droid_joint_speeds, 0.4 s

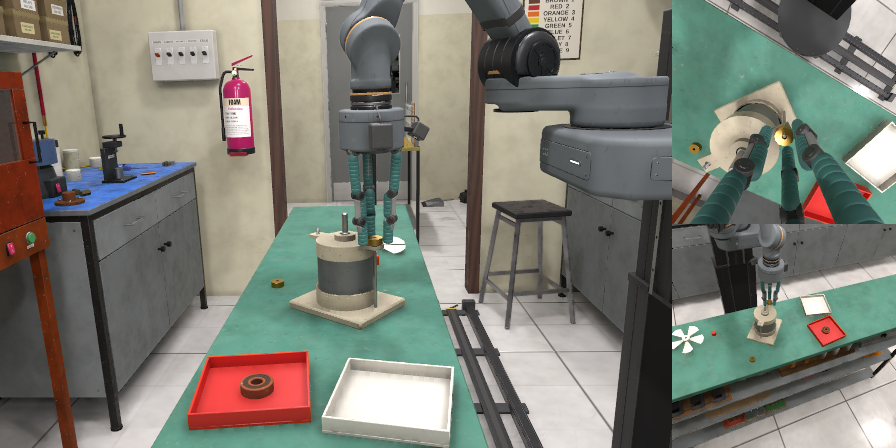R joints 31 -57 28 131 -7 25 -51, 446 44 1001, -1 -1 -100, -95 32 0, 32. Torso joints 886. Base. Camera 458 898 1232, 5 -97 -24, -100 -5 -3

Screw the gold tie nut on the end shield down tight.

[0.09, -0.11, 0.02, -0.04, -0.01, 0.02, -2.05, 0.75, 0.000, 0.000, 0.000, 0.000]
